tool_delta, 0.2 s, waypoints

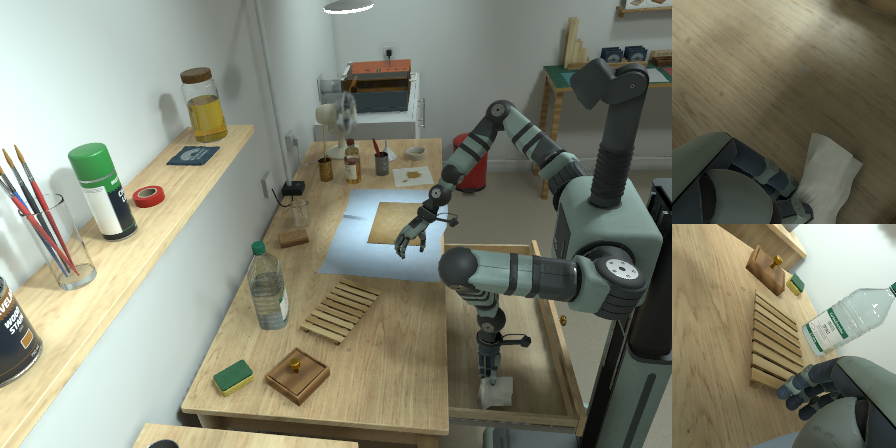R 145 954 1265, -8 100 -3, -90 -9 -42, 58, tips 12 4 105, 17 75 106, 4 75 105, -11 75 102. L 305 1109 874, -10 80 -59, -14 -60 -79, 0, tips 13 -32 105, 18 -44 106, 5 -44 106, -11 -39 102. Base. Camera 1858, -6 54 84, 99 10 0

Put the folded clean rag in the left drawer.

R500500500500500500501t500500500i500500500m499500500r500501500 L500478494497500500500t505459473i497525487m499513493r500499500 B500500500
